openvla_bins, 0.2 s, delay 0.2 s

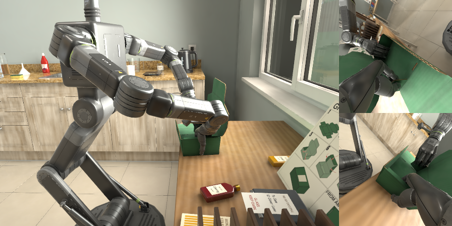R 130 159 961, 3 96 29, -20 -28 94, 6, tips 15 43 123, 21 66 126, 4 64 124, -12 63 121, -28 89 109. L 140 63 1178, 43 87 25, 11 -32 94, 0, tips 16 -39 123, 21 -50 126, 6 -50 124, -13 -48 122, -28 -49 109. Base. Camera 1216, -3 -96 -29

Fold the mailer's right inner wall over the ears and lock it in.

128 128 128 128 128 128 0 128 128 128 128 128 128 128 128 128 128 128 128 128 128 128 127 130 128 129 129 121 1 128 128 128 128 128 128 128 128 128 128 128 128 128 128 128 128 128 128
